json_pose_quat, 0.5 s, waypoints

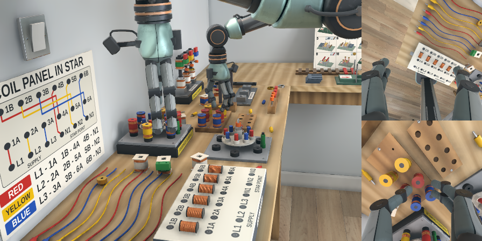R 359 -514 880, -1 1 -100, -49 87 1, 38, tips 0 -28 145, 12 27 147, -12 27 146. L 599 128 1081, 0 0 -100, 0 -100 0, 126, tips 0 75 145, 12 -74 147, -12 -74 147. Base. Camera 639 792 1288, -10 -94 -32, -99 13 -5
{"right": {"position": [0.359, -0.514, 0.880], "rotation": [0.003, 0.252, -0.968, -0.005], "gripper": 0.038, "thumb": [0.000, -0.028, 0.145], "index": [0.012, 0.027, 0.147], "middle": [-0.012, 0.027, 0.146]}, "left": {"position": [0.599, 0.128, 1.081], "rotation": [0.001, -1.000, -0.001, 0.001], "gripper": 0.126, "thumb": [0.000, 0.075, 0.145], "index": [0.012, -0.074, 0.147], "middle": [-0.012, -0.074, 0.147]}, "base": [0.000, 0.000, 0.000]}

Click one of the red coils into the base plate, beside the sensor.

{"right": {"position": [0.355, -0.524, 0.868], "rotation": [-0.001, 0.270, -0.963, -0.001], "thumb": [0.000, -0.028, 0.146], "index": [0.012, 0.028, 0.147], "middle": [-0.012, 0.026, 0.146]}, "left": {"position": [0.599, 0.129, 1.081]}, "base": [0.001, 0.000, 0.000]}
